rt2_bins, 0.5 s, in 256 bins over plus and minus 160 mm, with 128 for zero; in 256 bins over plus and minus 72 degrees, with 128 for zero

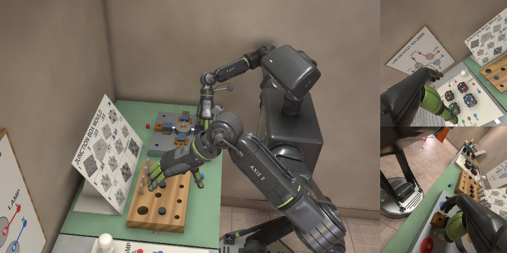R 292 -314 82, 0 0 -100, -2 100 0, 47, tips 16 16 124, 24 77 126, 7 78 126, -10 40 60, -22 40 54. L 351 389 471, 0 0 -100, -100 0 0, 96, tips 15 12 123, 21 -106 124, 4 -106 125, -13 -107 122, -28 -104 102. Base. Camera 278 1019 1173, 6 -77 -63, -99 -10 3

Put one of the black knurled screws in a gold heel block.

0 128 129 133 128 128 128 133 127 129 128 128 128 128 128 128 128 128 128 130 129 128 131 128 128 128 128 128 128 0 128 128 128 128 128 128 128 128 128 128 128 128 128 128 128 128 128 128
